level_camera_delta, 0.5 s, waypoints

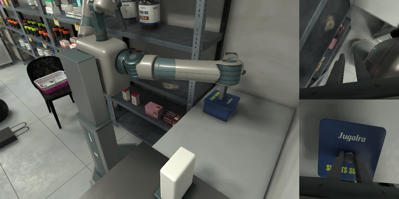R 441 699 968, 0 100 -5, -67 -4 -74, 28. L -168 289 1145, 26 97 -2, -5 0 -100, 25. Base. Camera 819, -3 59 81, 100 5 0

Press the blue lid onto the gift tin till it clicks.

R499510498505500500490 L500500500500500500500 B500500500
